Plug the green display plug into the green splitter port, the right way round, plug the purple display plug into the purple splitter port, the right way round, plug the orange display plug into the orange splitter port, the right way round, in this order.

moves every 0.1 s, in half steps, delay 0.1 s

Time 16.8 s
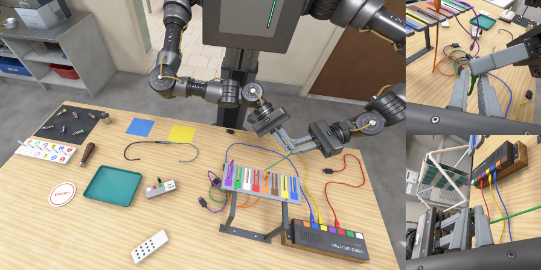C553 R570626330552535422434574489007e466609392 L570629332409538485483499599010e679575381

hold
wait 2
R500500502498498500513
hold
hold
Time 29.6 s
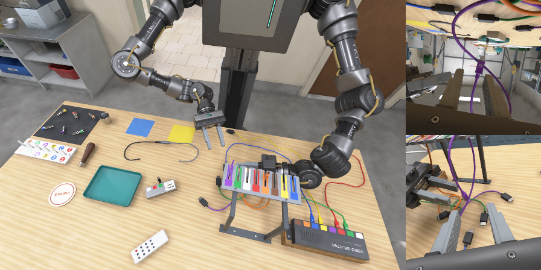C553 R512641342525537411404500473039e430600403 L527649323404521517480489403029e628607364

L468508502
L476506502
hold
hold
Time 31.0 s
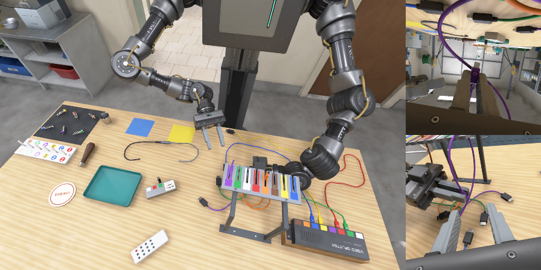C553 R512641342525537411404500473039e430600403 L521650323404521517481489403010e621608363

L514488536
L528482558
L537476575498500500500
L546474579493504497500
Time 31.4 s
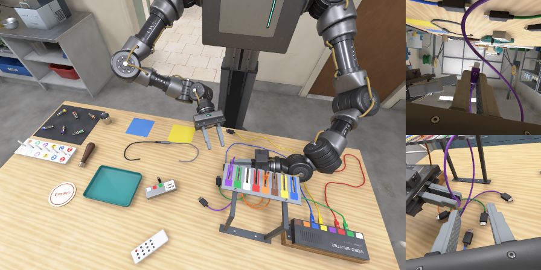C553 R512641342525537411404500473039e430600403 L525648331404522516481489403010e629611367

L553476574489510494500e586490526
L557484545484516489500e563464501
L558494518479520483500
L556502492474524480500
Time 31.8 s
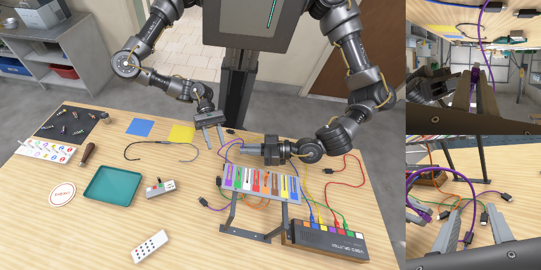C553 R512640342525537411404500473039e430600403 L535644343406529520474482405010e645610372

L551506481472524478500
L548508473472524478500
L550506473472522478500
L550508473472522478500
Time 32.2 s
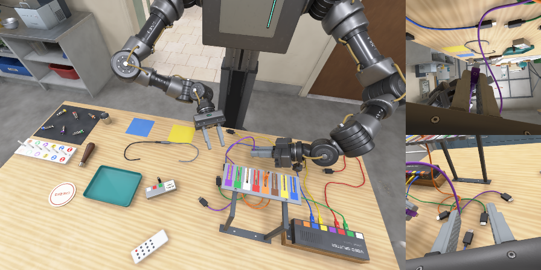C553 R512641342525537411404500473039e430600403 L545645339415545528456470415010e647599366

L550508473472522478500
L548508473472524478500
L548506471472522478500
L549506469472522478500
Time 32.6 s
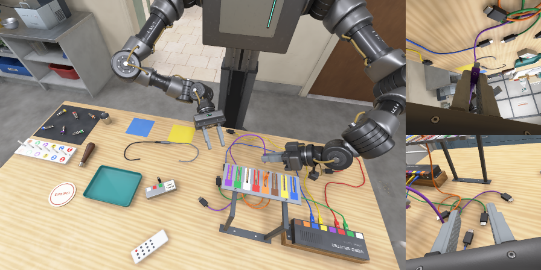C553 R512641342525537411404500473039e430600403 L555646334427562529440462430010e646588361

L550506471472522478500
L552506471472522478500
L552506471472522478500
L551506469474522478500
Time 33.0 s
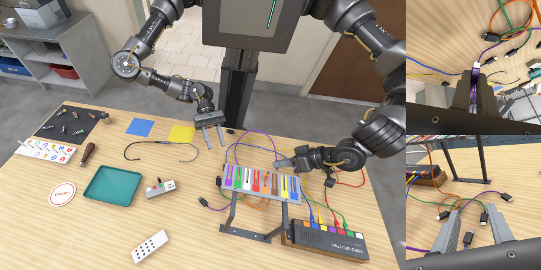C553 R512641342525537411404500473039e430600403 L565648328441576526425460447010e644579358

L549504469472522478500
L549504469472522478500
L549504469472524478500
L551504467472522478500
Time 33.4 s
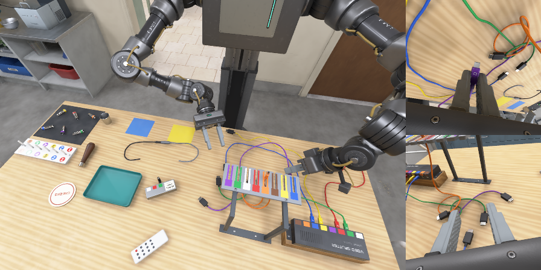C553 R512641342525537411404500473039e430600403 L574649322456588518413463467010e643572356

R502498500 L549504467472522480500
R513488492502504500500 L549504467472522480500
R525476481504510499495 L549502467472522480500
R543460468506518501500 L551502467472522478500e506470499
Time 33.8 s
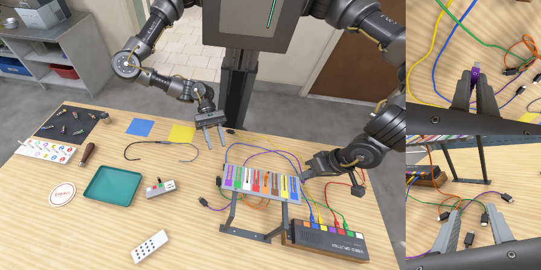C553 R513639341524538411403500474039e431600403 L584650316470595507405471487010e644566355

R556450460508524501491 L551502467472522478500e508476501
R565442454508526501500 L551502467472522478500e511482502
R565442454508528501496 L551502467472522478500e513486504
R563442457508526501500 L550504461472522480500
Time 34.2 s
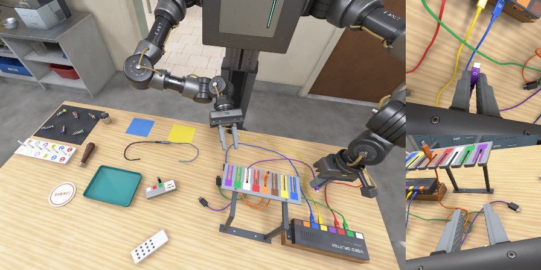C553 R524630333510543410401501490026e444600394 L594650309484598492401485506010e645562356

R563440457508526501496 L543508454474520480500
R562442457510526500500 L527524434479516485500
R563442455510526500495 L506538416486510490500
R561446453508526501500 L495548424493504495500
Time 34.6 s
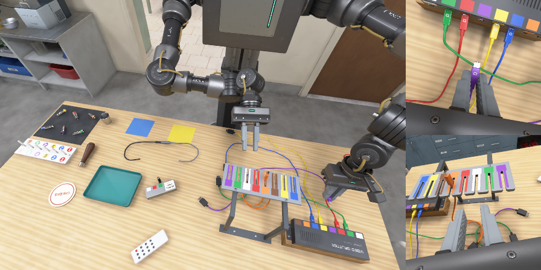C553 R537618325494548413400501507017e465601388 L601653299494597478402498520010e645561356

R556452450506524499500 L490542443
R534476451504516499500 L492530467
R511500459502508500500 L495520481498500500500
R496510474
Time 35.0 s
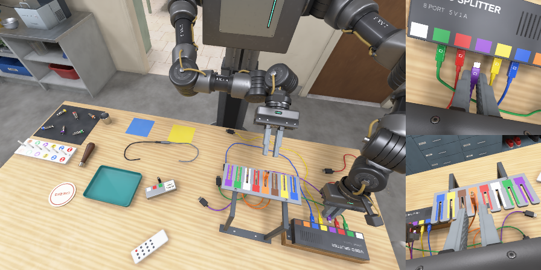C553 R546612315482553417402500521017e486598385 L600661288495597476402500521010e634567352

R494506489
R497502496
L500500500
hold
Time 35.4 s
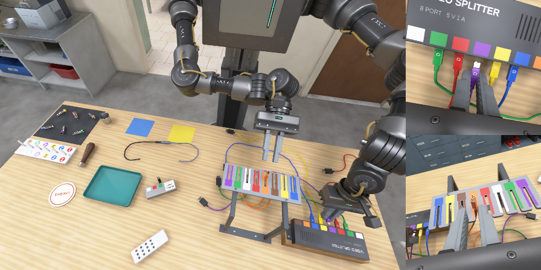C553 R545613312482552417402500522017e488600386 L600661288495597476402500521010e633568352

hold
L498500498
L495500495
L497500492
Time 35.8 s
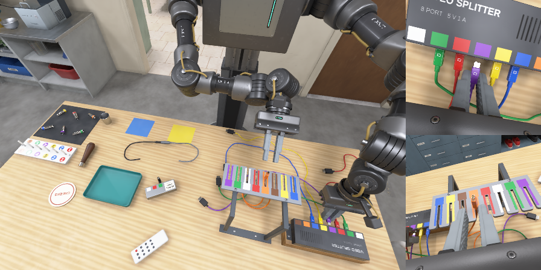C553 R545613312482552417402500522017e488600386 L600661287495597476402500521010e633568352

L499500492
L499500492
L498498490
L498498488
